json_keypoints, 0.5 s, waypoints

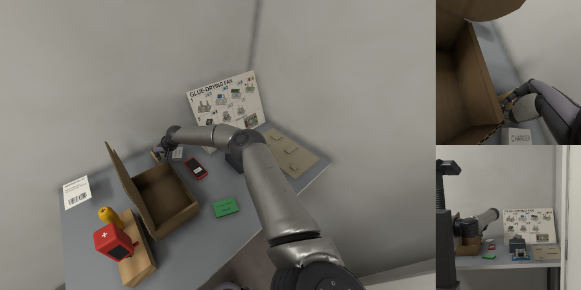R 657 -41 34, 0 0 -100, 79 62 0, 0, tips 12 29 105, 14 48 105, 5 36 62, -8 34 55. Base. Head -27 44. Camera 124 -39 594, 64 -33 -70, -46 -89 0
{"arm": {"points": [657.5, -41.3, 154.3, 649.3, -47.6, 34.4, 665.2, -35.2, 34.3], "thumb": [12.4, 29.5, 104.5], "index": [13.6, 47.9, 105.2], "middle": [4.9, 36.5, 61.5], "ring": [-8.3, 33.8, 54.6]}, "base": [0.0, 0.0, 0.000], "head": [-0.477, 0.770]}

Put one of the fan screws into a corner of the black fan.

{"arm": {"points": [657.1, -41.1, 164.3, 649.2, -47.4, 44.3, 665.0, -35.1, 44.3], "thumb": [12.7, 31.7, 103.9], "index": [13.7, 46.0, 104.9], "middle": [4.9, 36.4, 61.8], "ring": [-8.3, 33.8, 55.2]}, "base": [0.5, 0.9, 0.000]}
